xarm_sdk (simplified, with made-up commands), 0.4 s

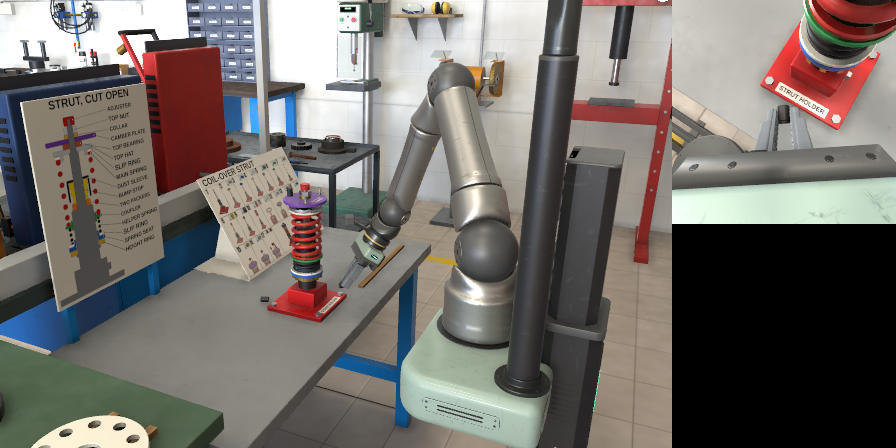R 438 -228 811, 46 33 -83, 59 -81 0, 14. Base. Camera -179 1057 1483, 42 -84 -34, -89 -45 -1
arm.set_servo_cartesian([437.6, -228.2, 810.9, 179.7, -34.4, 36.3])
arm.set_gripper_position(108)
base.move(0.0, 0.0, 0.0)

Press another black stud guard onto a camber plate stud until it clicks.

arm.set_servo_cartesian([430.9, -208.9, 904.8, 179.8, -24.2, 44.5])
arm.set_gripper_position(0)
base.move(0.0, -0.1, 0.0)
